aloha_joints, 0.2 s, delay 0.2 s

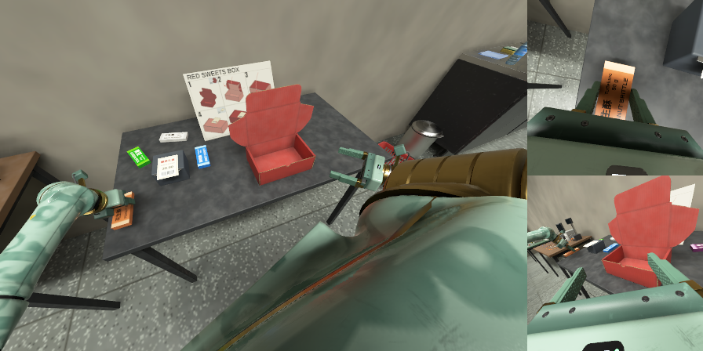R joints -41 18 54 108 -67 73 -110, 257 -479 980, 92 38 -7, 38 -93 -2, 110. L joints 60 14 -56 56 61 -70 -146, 664 129 854, 45 -15 -88, -34 -94 -1, 51. Torso joints 360. Base. Head -40 51. Camera 116 -49 1391, 48 -40 -78, -64 -76 0
[1.045, 0.247, -0.983, 0.972, 1.070, -1.226, -2.555, 0.47, -0.720, 0.311, 0.938, 1.888, -1.178, 1.266, -1.923, 1.00, 0.360, 0.000, 0.000, 0.000, -0.701, 0.893]

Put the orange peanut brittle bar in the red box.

[0.981, 0.424, -0.942, 1.444, 1.113, -1.598, -2.018, 0.38, -0.720, 0.311, 0.938, 1.888, -1.178, 1.266, -1.923, 1.00, 0.360, 0.000, 0.000, 0.000, -0.701, 0.893]
